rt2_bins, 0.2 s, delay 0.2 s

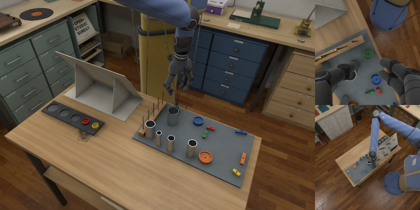R 558 -130 166, 0 0 -100, -29 96 0, 56, tips 0 -40 177, 15 38 178, -15 39 178. Base. Camera 1317 -474 853, -68 22 -70, 28 96 3

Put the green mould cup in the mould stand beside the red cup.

0 128 128 107 128 128 128 162 128 128 128 128 128 128 128 128 128 128 128 128
